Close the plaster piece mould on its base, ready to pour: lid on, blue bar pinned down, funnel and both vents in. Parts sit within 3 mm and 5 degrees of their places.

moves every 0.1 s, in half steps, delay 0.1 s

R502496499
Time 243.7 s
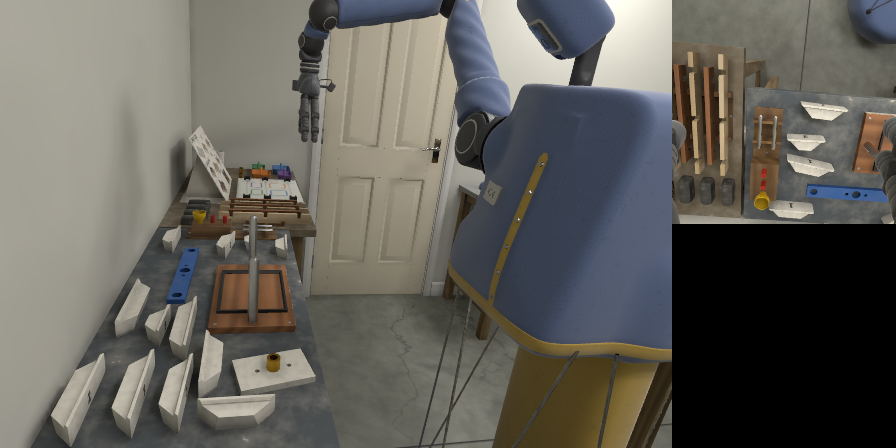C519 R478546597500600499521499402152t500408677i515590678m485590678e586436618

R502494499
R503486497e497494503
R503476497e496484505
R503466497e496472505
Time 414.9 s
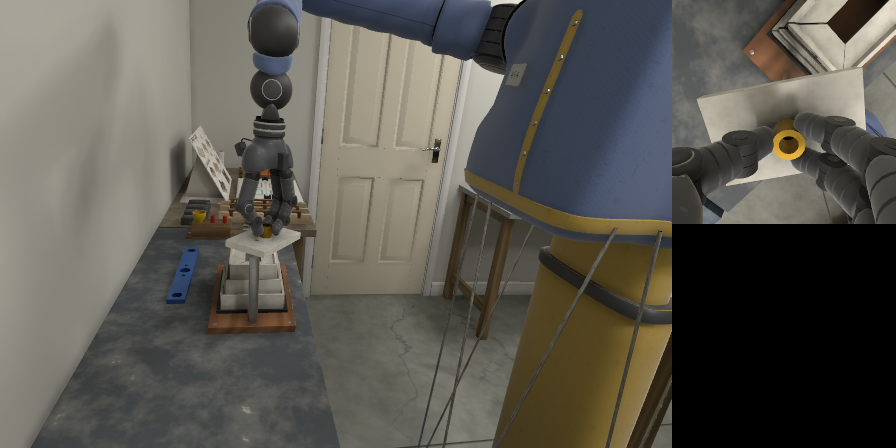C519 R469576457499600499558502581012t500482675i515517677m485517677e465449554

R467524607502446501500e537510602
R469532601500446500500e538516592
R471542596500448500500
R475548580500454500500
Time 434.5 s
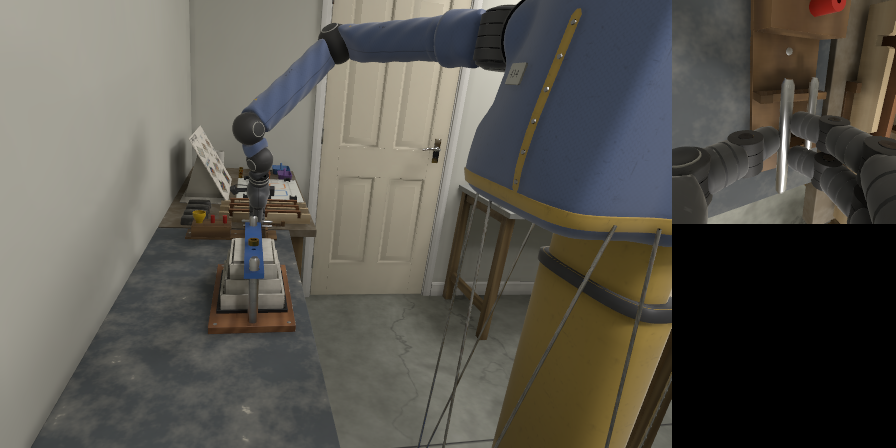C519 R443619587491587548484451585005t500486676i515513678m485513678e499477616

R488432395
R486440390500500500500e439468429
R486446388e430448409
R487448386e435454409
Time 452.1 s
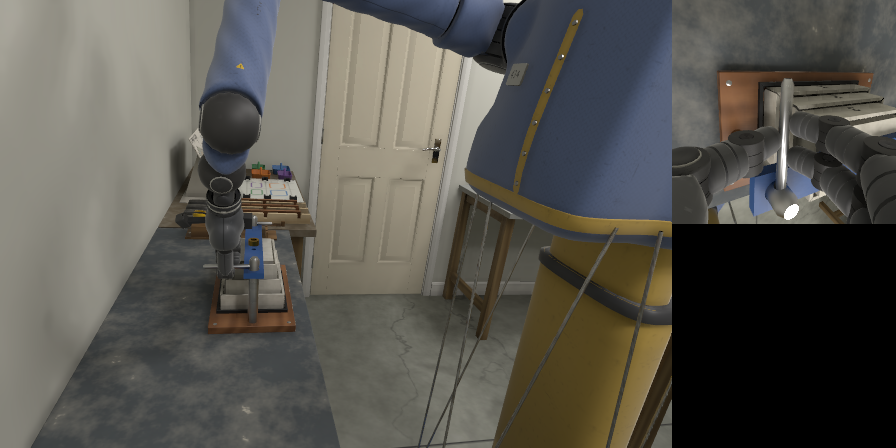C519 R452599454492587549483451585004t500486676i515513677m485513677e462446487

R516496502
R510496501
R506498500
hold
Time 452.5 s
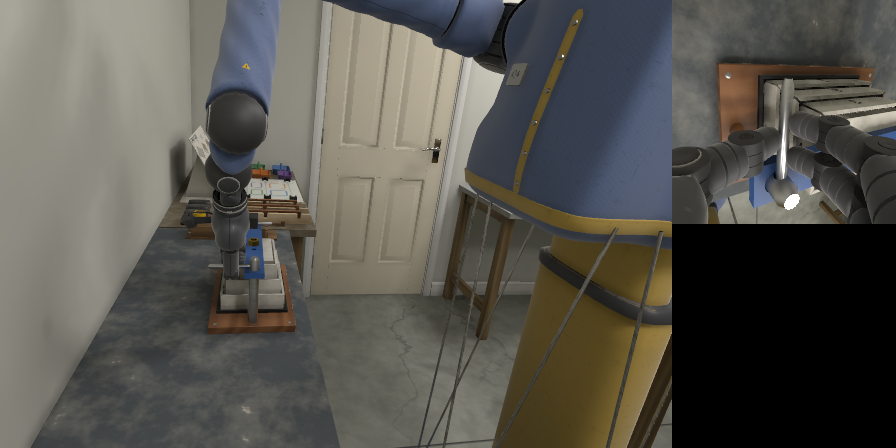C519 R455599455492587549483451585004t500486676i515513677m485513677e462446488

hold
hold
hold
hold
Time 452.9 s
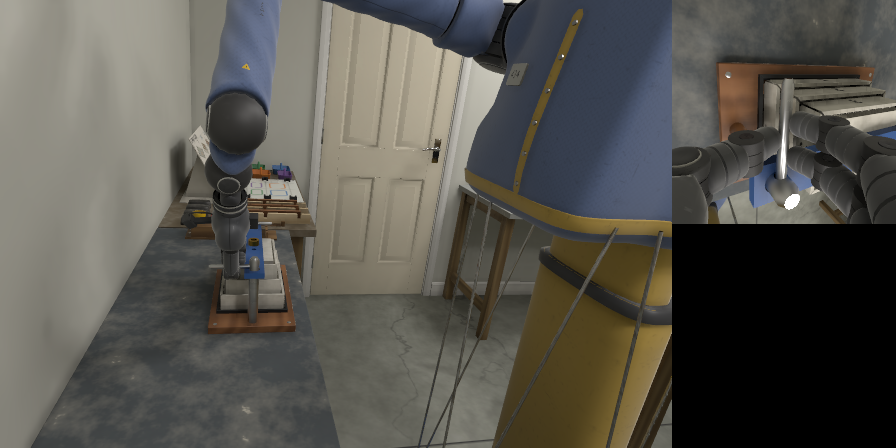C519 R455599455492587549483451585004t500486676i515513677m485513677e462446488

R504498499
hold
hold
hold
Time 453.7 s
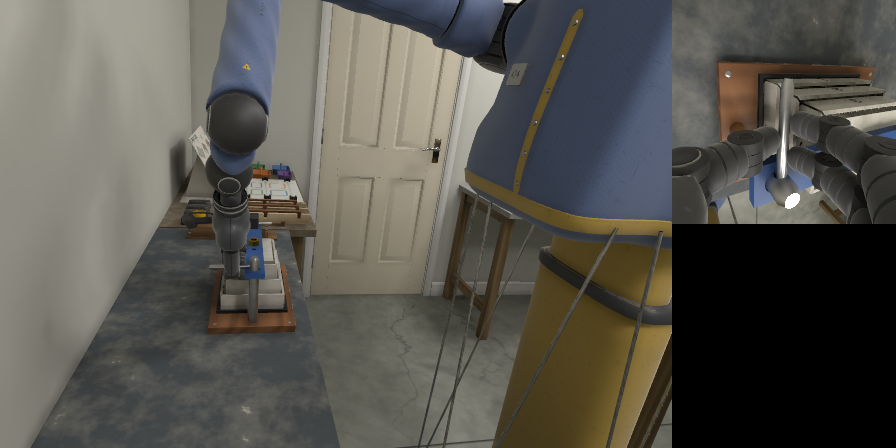C519 R455599455492587549483451585006t500485677i515514678m485514678e462446488

Rt500497500i500504500m500504500
Rt500495500i500505500m500505500
Ri500504500m500504500
Rt500497500i500503500m500503500
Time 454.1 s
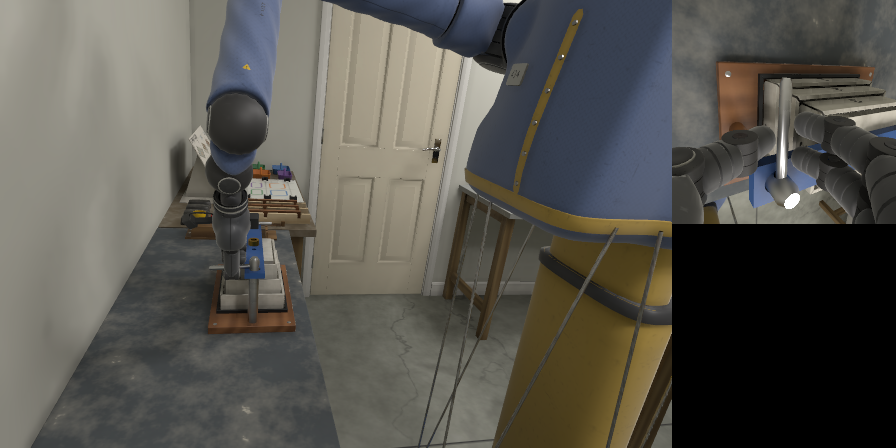C519 R455600455492587549483451585015t500481677i515518678m485518678e462446488

hold
Rt500499500
R499498498
R491496493
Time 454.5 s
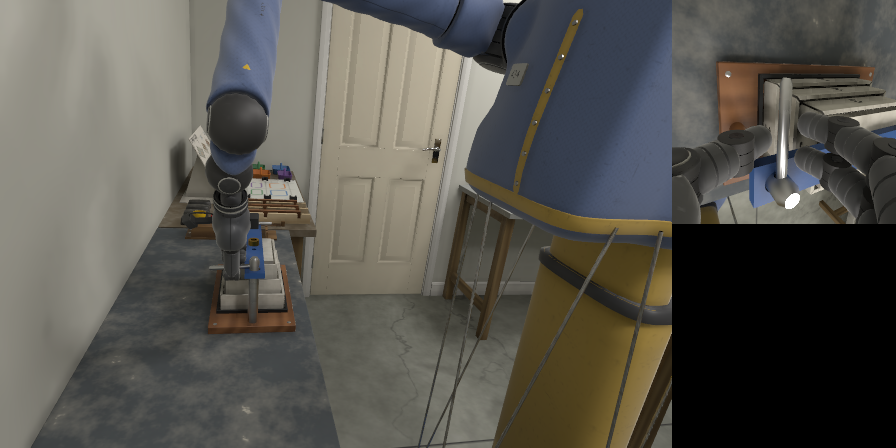C519 R455600455492587549483451585019t500478677i515520678m485520678e462446488

R478496490
R463496485
R450498486
R446498487
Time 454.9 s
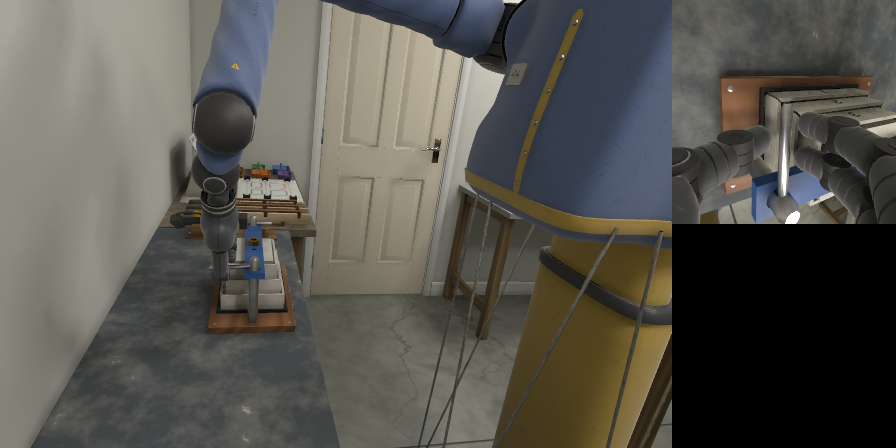C519 R449599453492587549483450585020t500478677i515520678m485520678e462447487

R453498491
R461496497e501508490
R474498505e501502498
R486498513
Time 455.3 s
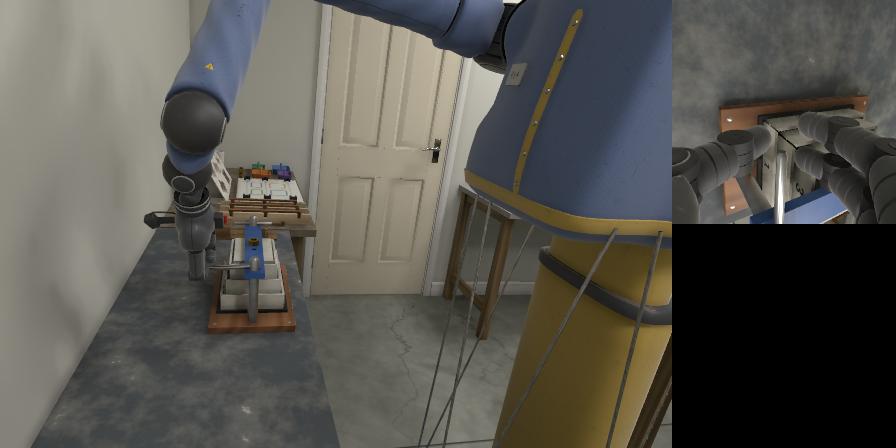C519 R438600452493587549483450585020t500478677i515520678m485520678e463448485

R494498513
hold
hold
hold
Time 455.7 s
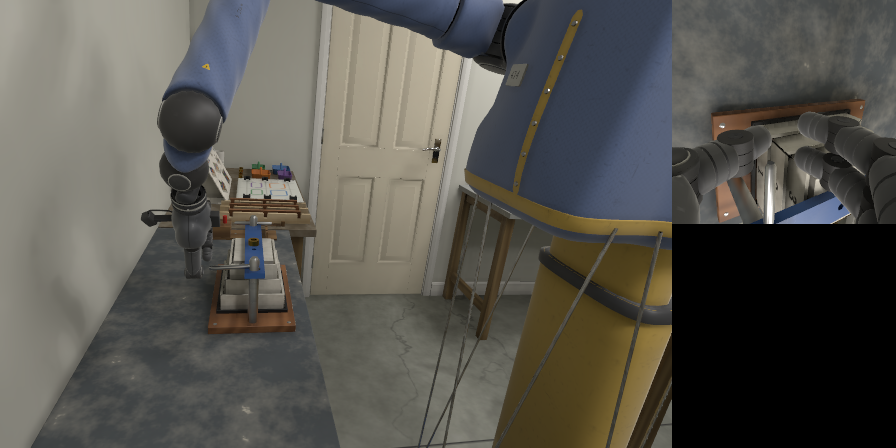C519 R437600454492587549483451585020t500478677i515520678m485520678e462447486

R505494504
R507492510
R508492515
R511492513
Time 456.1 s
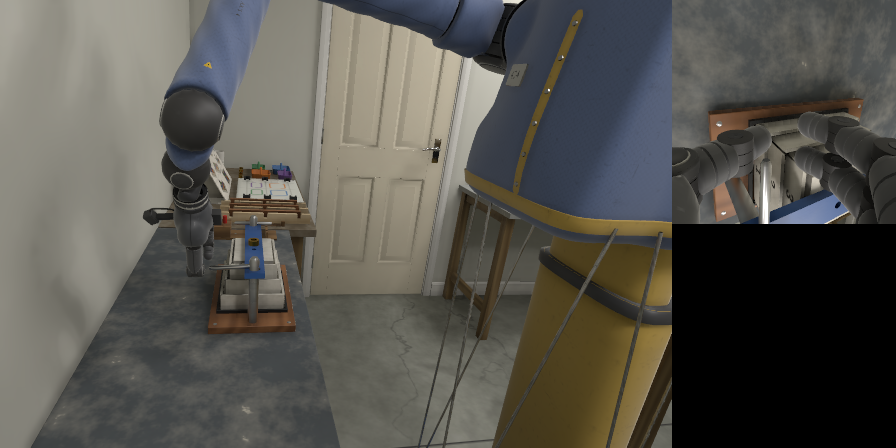C519 R437599455492587549483451585020t500478677i515520678m485520678e462447487

R515494506
R520496502
R527496501
R530496502
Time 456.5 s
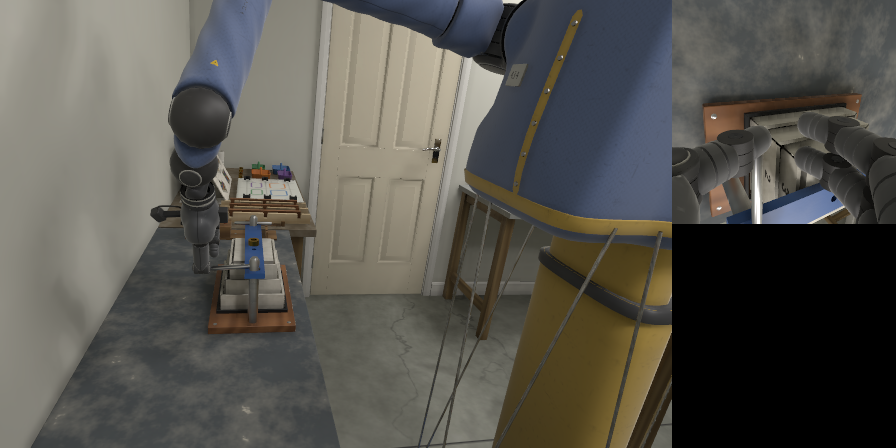C519 R440598457492587549483451585019t500478676i515520678m485520678e462445489

R532494503
R529494502
R518494501
R513496499
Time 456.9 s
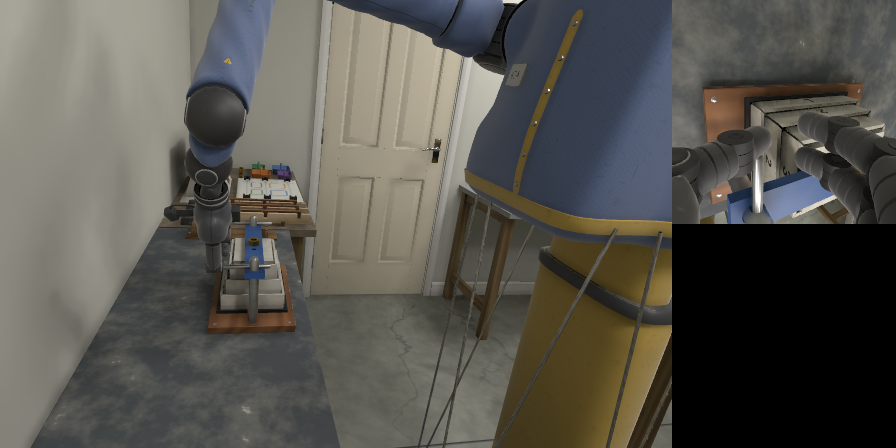C519 R446598458492587549483451585019t500478676i515520678m485520678e462444491

hold
R504496499
hold
hold
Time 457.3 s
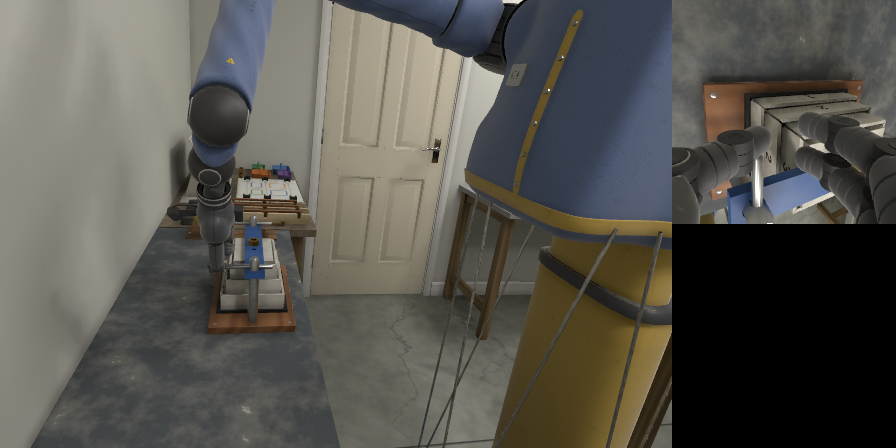C519 R447598458492587549483450585019t500478676i515520678m485520678e462444491

R507498498
R513496499
R515496500
R514496502
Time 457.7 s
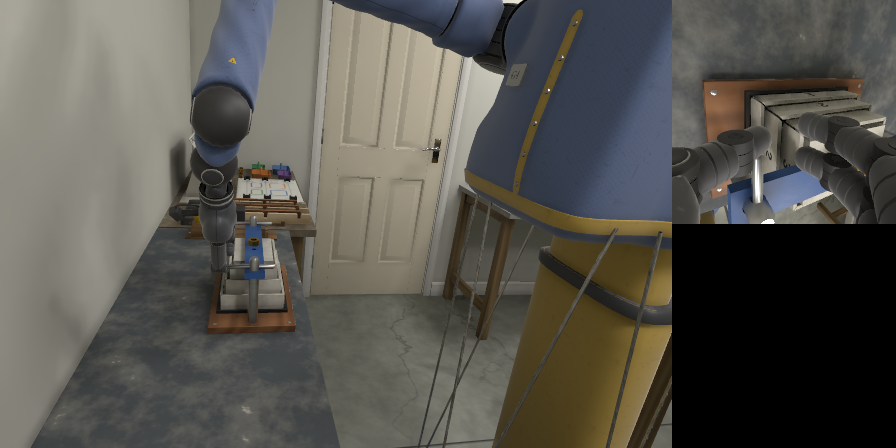C519 R448597458492587549483450585019t500478676i515520678m485520678e462444491

hold
hold
R503498497
hold
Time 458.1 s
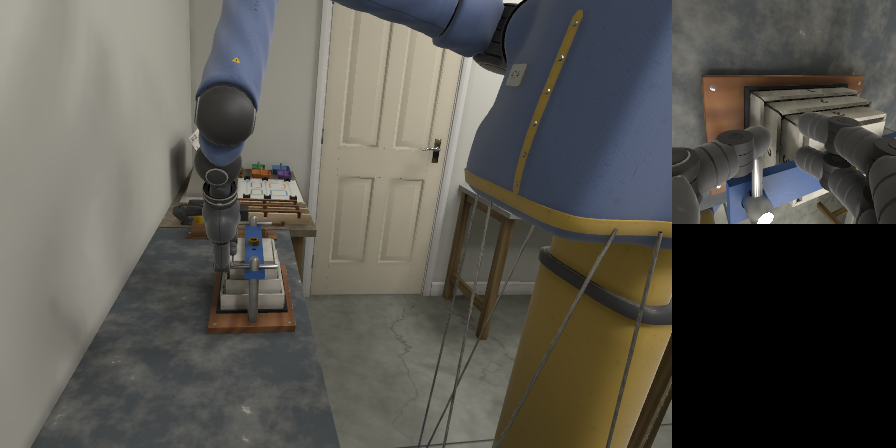C519 R449597459492587549483451585019t500478676i515520678m485520678e462444491

hold
R502496499
R499494498t500499500i500501500m500501500
R490490497
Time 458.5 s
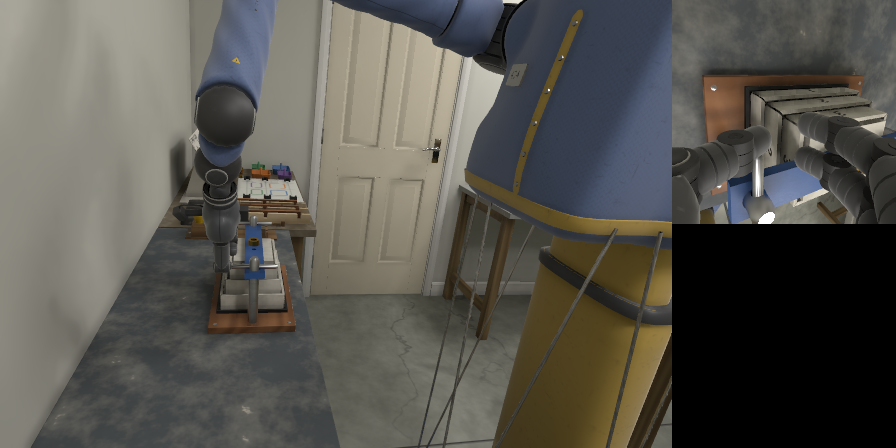C519 R449597458492587549483450585020t500478676i515520678m485520678e462444491

R486484504
R488472520
R489468547
R484474577e498472566
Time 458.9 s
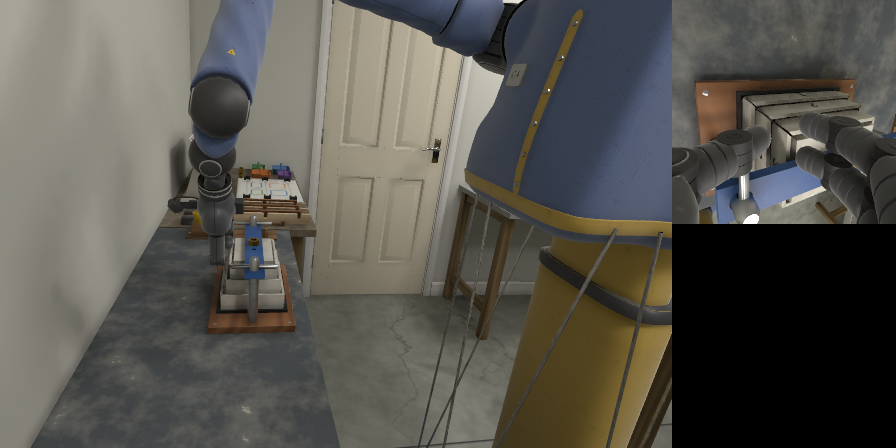C519 R446593461492587549483451585021t500477676i515521678m485521678e462442494

R477484602e497480578
R474490613500502500500e497484591
R473496617498504499500e498492601
R472500615494508498500e502494617
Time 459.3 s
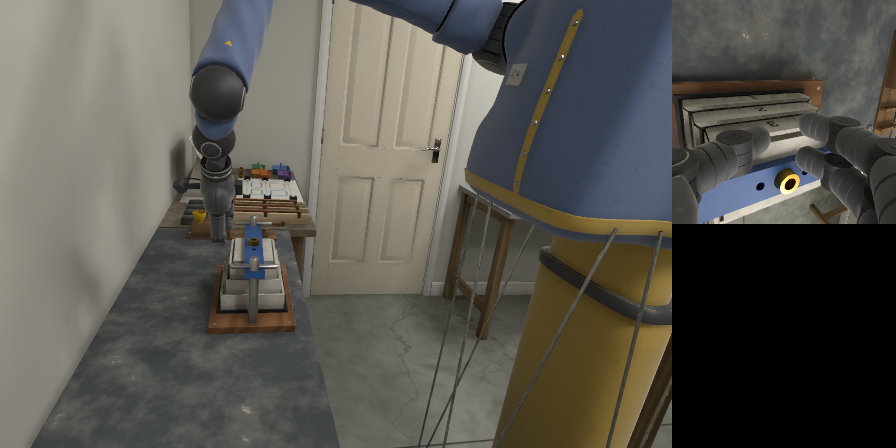C519 R441591483493587548484451586021t500477676i515521678m485521678e462436510

R472500619490512499500e508498627
R473504617488514499500
R475506618488516499500
R473506617487518501500
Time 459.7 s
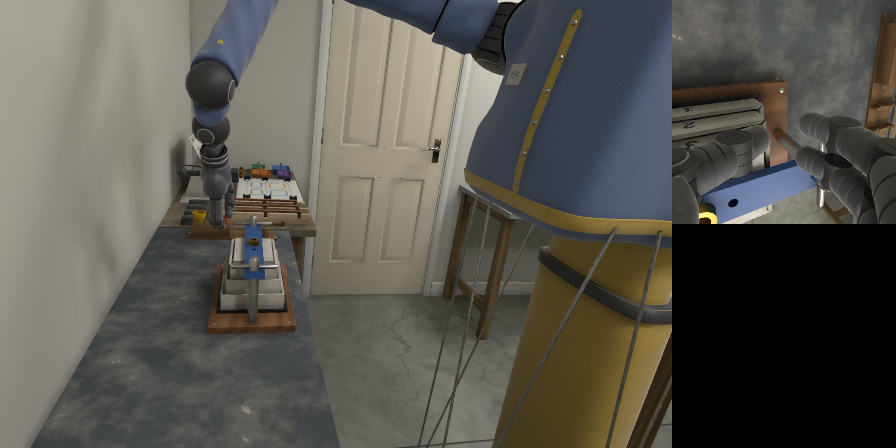C519 R434593511499591541492459591021t500477676i515521678m485521678e465434544

R473508617487518502500
R473510617485518502500
R472512619485518502500
R473514617485518502500
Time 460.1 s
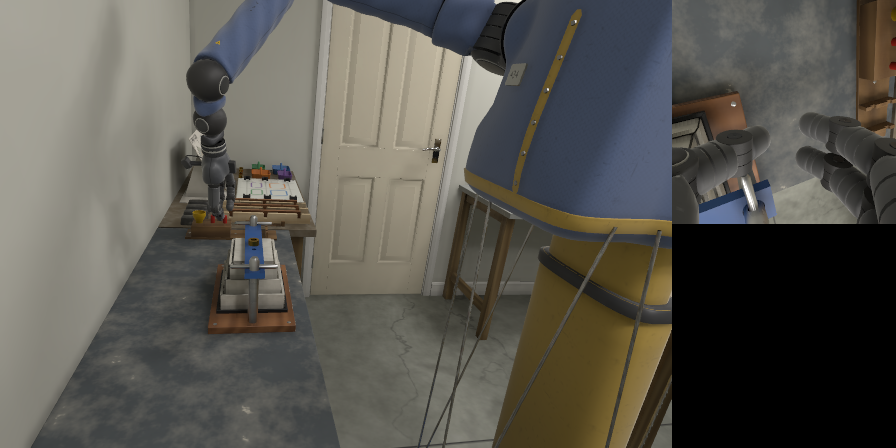C519 R428595536503595531505469595021t500477676i515521678m485521678e474437572

R473514615484520504500e550542618
R473516617484520504500
R475518618484520506500
R473520615484522506500
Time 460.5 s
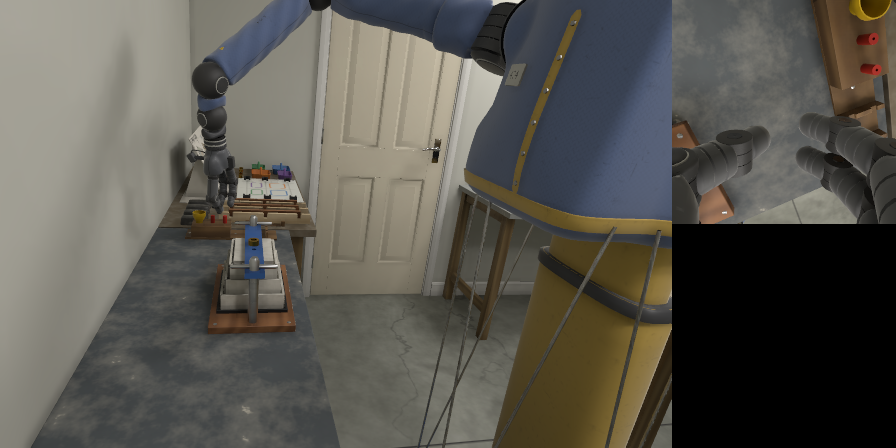C519 R422599558505598521518479596021t500477676i515521678m485521678e482443590

R475524611484522506500e554552586
R476528607483520508500e560576590
R480532600485518508500e561594586
R484534587488516507500e548592564
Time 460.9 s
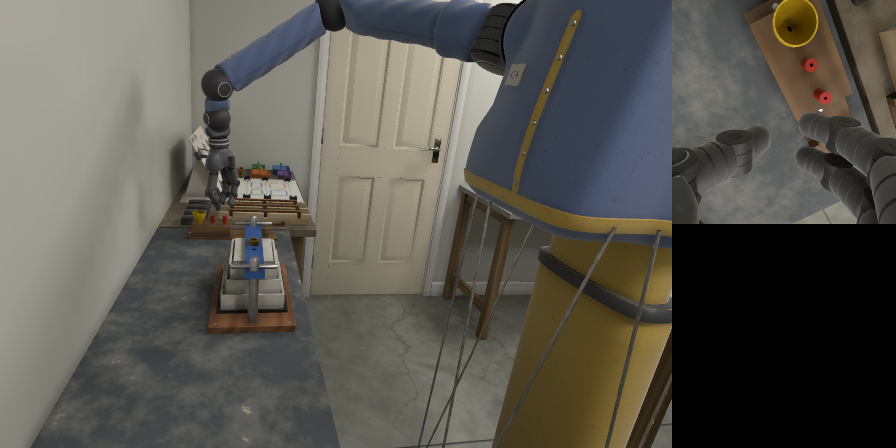C519 R416605582503600508533492594021t500477676i515521678m485521678e495454609

R488532563492512506500e531570538
R493528533e512550516
R497518512e498532499
hold
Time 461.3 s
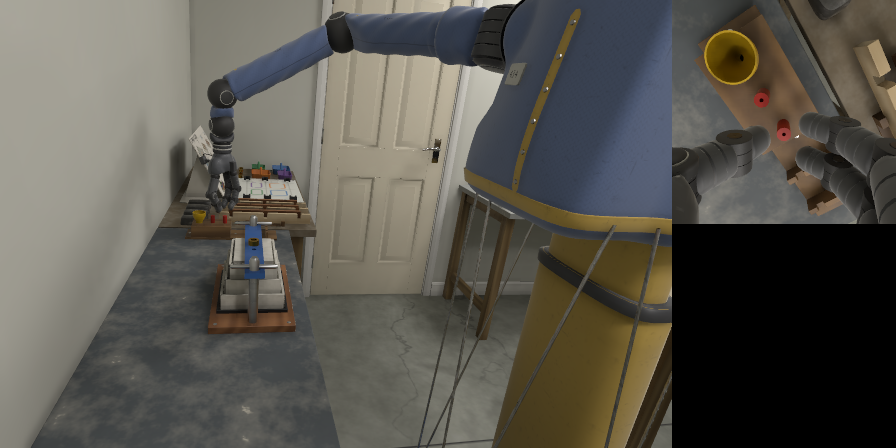C519 R413612594501600502540498592021t500477676i515521678m485521678e503468619

hold
hold
hold
hold
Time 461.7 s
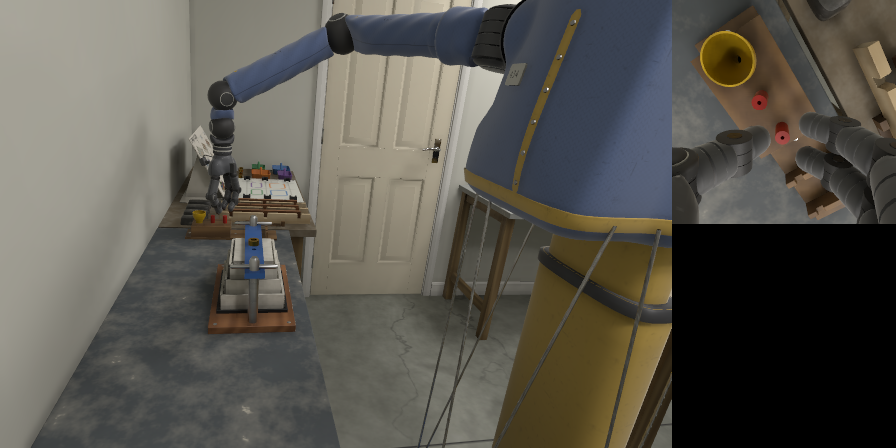C519 R413613594500600503540497592021t500477676i515521678m485521678e503469620

hold
R502496494
hold
hold
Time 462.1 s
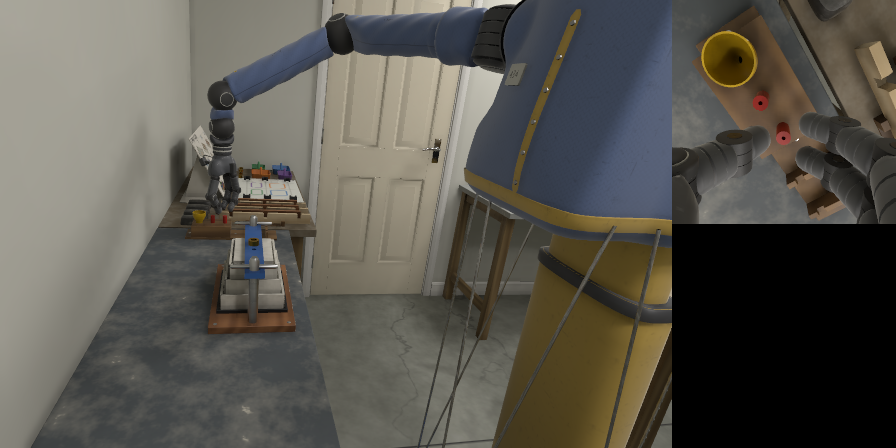C519 R413613593500600503540498592021t500477676i515521678m485521678e503469620

hold
R502502501
R504512501501500498500e490526491
R504524501e490538493
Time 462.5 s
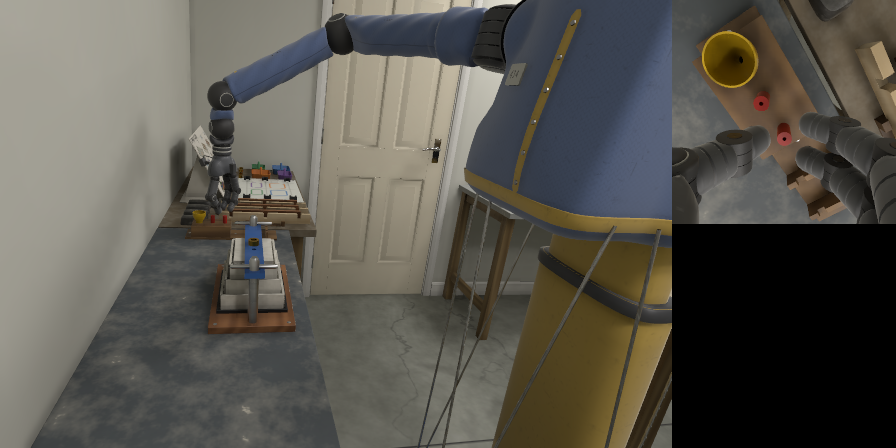C519 R413614594501600503540497592021t500477676i515521678m485521678e503469619

R502530501e488536490
R502526499
R502516499
R504506499
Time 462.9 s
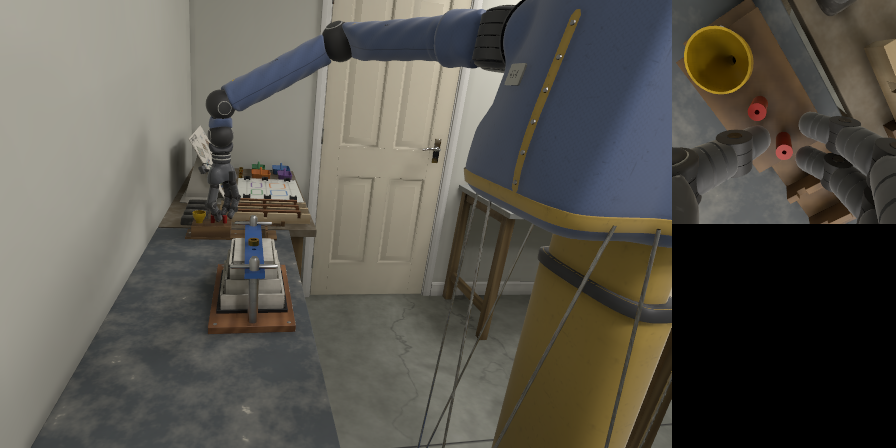C519 R413621594502600503540497592021t500477676i515521678m485521678e501475618

hold
hold
hold
hold
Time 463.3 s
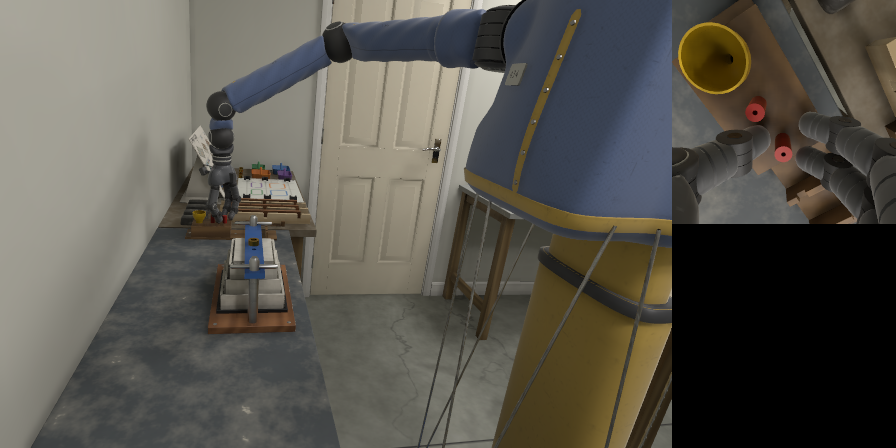C519 R413621594501600503540497592021t500477676i515521678m485521678e502475618

hold
R502494501
hold
hold
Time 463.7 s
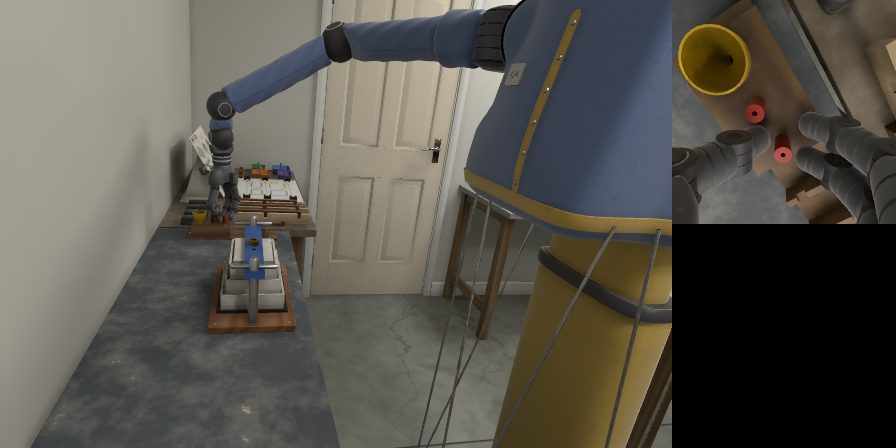C519 R413621594501600503540497592021t500477676i515521678m485521678e502475618

hold
Rt500505500i500495500m500496500
hold
Rt500505500m500496500
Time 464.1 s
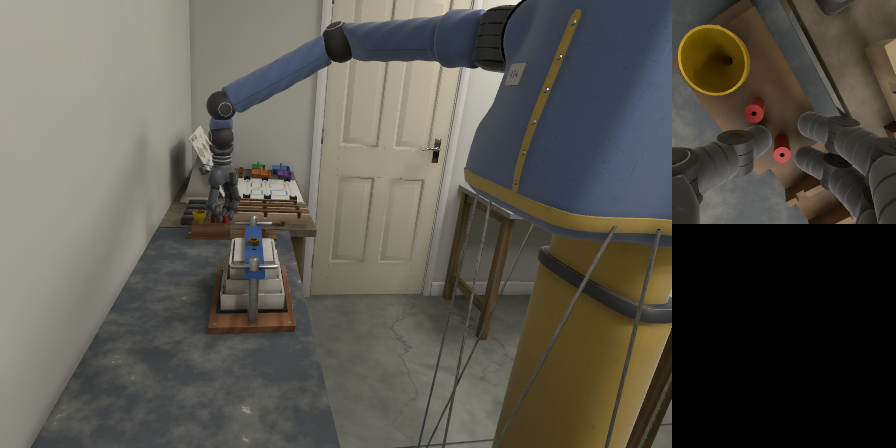C519 R413621594501600503540497592017t500480676i515519678m485519678e502475619

Rt500505500i500495500m500496500
Rm500496500
Rt500502500i500499500m500499500
Rt500501499i500499499m500499499
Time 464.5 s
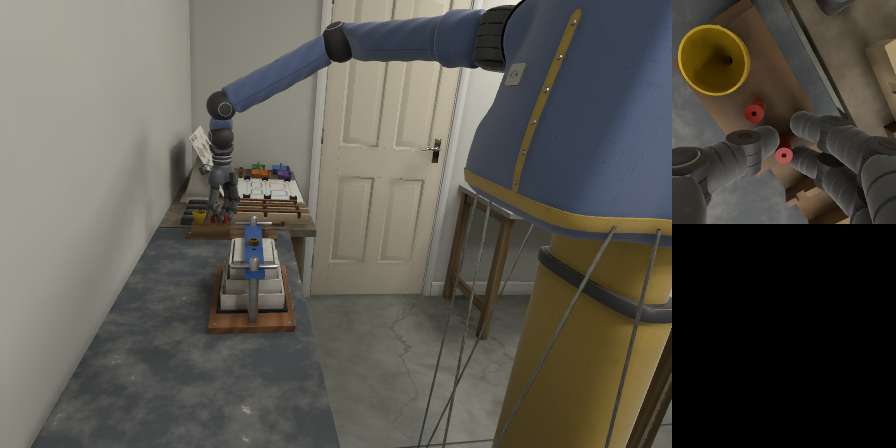C519 R413621594501600503540497592008t500485677i515514678m485516678e502475619

Rt500502499i500499499m500498499
R502490499
R502480499i500499500m500498500
R503462497
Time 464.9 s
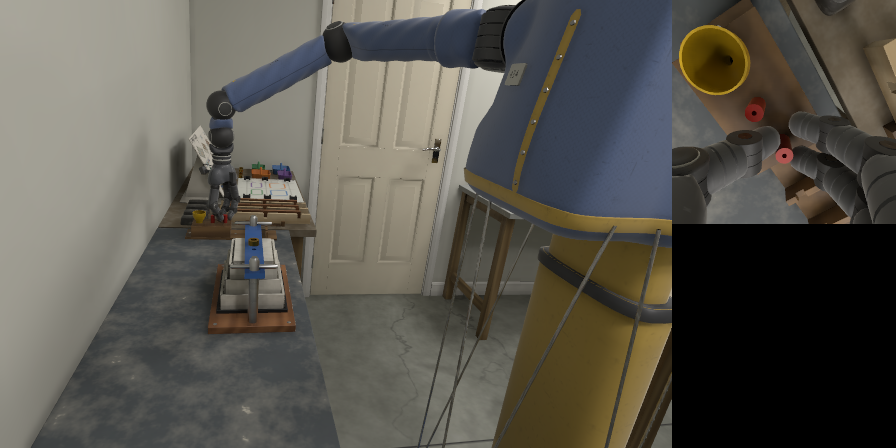C519 R413620594501600503540497592007t500485676i515513677m485516678e502475619

R506442493
R513428475500502500500
R525426449500504500500
R536430425501508498500
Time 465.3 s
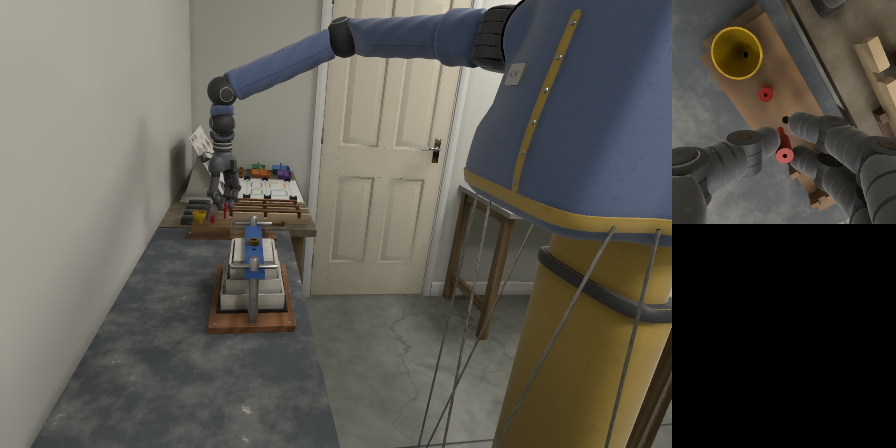C519 R415608591501600503541497591006t500485676i515513677m485516678e505471622

R543436408501510498500e499478498
R545440399498512499500e494478492
R548446395499512498500
R548450395499512498500
